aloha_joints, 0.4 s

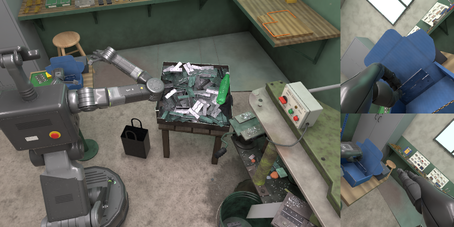R joints 37 77 -19 132 67 -62 30, 430 -278 1037, 24 9 -97, 91 33 26, 29, tips 56 104 74, 27 143 97, 5 153 102, -17 142 102, -40 122 85. L joints 30 2 -47 100 -39 -73 47, 559 14 898, 59 17 -79, -80 1 -60, 0, tips 13 -40 123, 22 -51 125, 5 -51 124, -10 -43 56, -22 -42 51. Torso joints 280. Base. Camera -900 -457 2017, 66 -11 -74, -19 -98 -2
[0.528, 0.030, -0.819, 1.746, -0.685, -1.280, 0.821, 0.00, 0.013, -0.040, 0.123, 0.022, -0.051, 0.125, 0.005, -0.051, 0.124, -0.010, -0.043, 0.056, -0.022, -0.042, 0.051, 0.643, 1.341, -0.337, 2.297, 1.176, -1.088, 0.522, 0.31, 0.056, 0.104, 0.074, 0.027, 0.143, 0.097, 0.005, 0.153, 0.102, -0.017, 0.142, 0.102, -0.040, 0.122, 0.085, 0.280, 0.000, 0.000, 0.000]

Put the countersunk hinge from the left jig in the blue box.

[0.519, 0.041, -0.832, 1.678, -0.709, -1.222, 0.890, 0.00, 0.018, -0.065, 0.111, 0.020, -0.039, 0.119, 0.005, -0.036, 0.114, -0.010, -0.043, 0.056, -0.022, -0.042, 0.051, 0.641, 1.342, -0.337, 2.297, 1.175, -1.086, 0.521, 0.31, 0.055, 0.104, 0.074, 0.027, 0.143, 0.097, 0.005, 0.154, 0.101, -0.018, 0.144, 0.098, -0.040, 0.122, 0.086, 0.280, 0.000, 0.000, 0.001]
